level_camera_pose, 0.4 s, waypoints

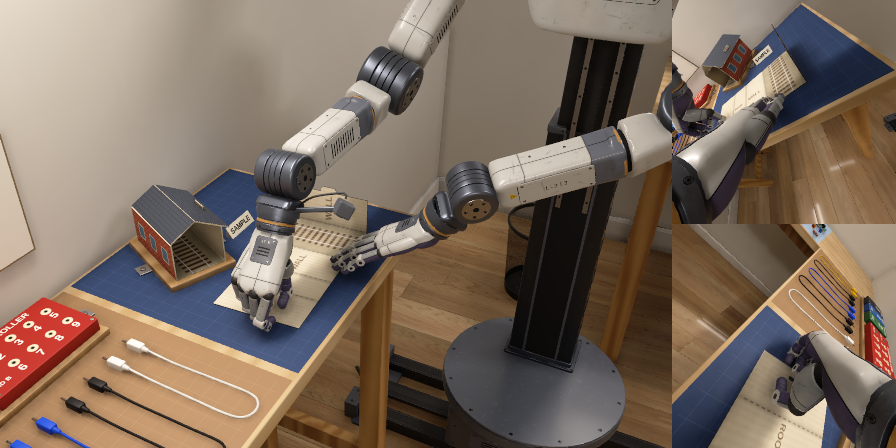R -97 685 792, 4 99 10, -39 11 -92, 11, tips 17 29 107, 17 66 108, 7 44 74, -10 40 66, -22 39 60. L 98 699 906, -2 100 -1, 95 2 -31, 30, tips 56 -104 74, 27 -143 96, 4 -155 100, -18 -145 97, -40 -123 85. Base. Camera 1533, 0 55 84, 100 1 0
R476671448504599510461511408011t500500500i500500500m500500500r500500500l500500500 L525675476498600499595502469030t500500500i500500500m500500500r500500500l500500500 B500500500

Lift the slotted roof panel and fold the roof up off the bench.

R476673450505599511461512409009i501495499 L527679476508600497595491469015t500501501m502530524l500500501
